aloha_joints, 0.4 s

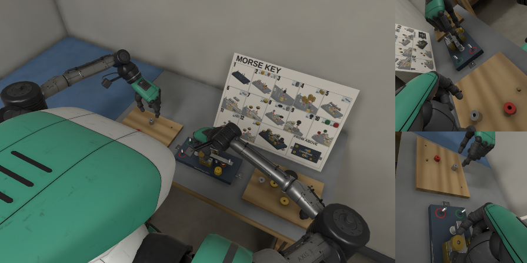R joints 78 39 -84 110 64 -55 20, 460 8 75, 0 0 -100, 60 80 0, 16, tips 13 26 125, 17 69 126, 6 44 69, -10 41 62, -22 41 57. L joints 88 51 -90 67 125 -76 -83, 541 268 78, 0 0 -100, 3 100 0, 32, tips 15 -15 124, 15 -79 126, 6 -44 74, -10 -40 66, -21 -39 59. Torso joints 281. Base. Camera -45 -220 849, 58 28 -77, 44 -90 1
[1.527, 0.896, -1.570, 1.166, 2.182, -1.329, -1.451, 0.33, 0.015, -0.015, 0.124, 0.015, -0.079, 0.126, 0.006, -0.044, 0.074, -0.010, -0.040, 0.066, -0.021, -0.039, 0.059, 1.369, 0.681, -1.460, 1.918, 1.124, -0.967, 0.354, 0.17, 0.013, 0.026, 0.125, 0.017, 0.069, 0.126, 0.006, 0.044, 0.069, -0.010, 0.041, 0.062, -0.022, 0.041, 0.057, 0.281, 0.000, 0.000, 0.000]

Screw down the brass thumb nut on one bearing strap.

[1.527, 0.896, -1.570, 1.166, 2.182, -1.329, -1.451, 0.34, 0.015, -0.014, 0.124, 0.015, -0.080, 0.125, 0.006, -0.044, 0.074, -0.010, -0.040, 0.066, -0.021, -0.039, 0.059, 1.370, 0.681, -1.460, 1.918, 1.124, -0.968, 0.355, 0.00, 0.001, 0.038, 0.124, 0.029, 0.058, 0.125, 0.006, 0.044, 0.069, -0.010, 0.041, 0.063, -0.022, 0.041, 0.057, 0.281, 0.000, 0.000, 0.000]
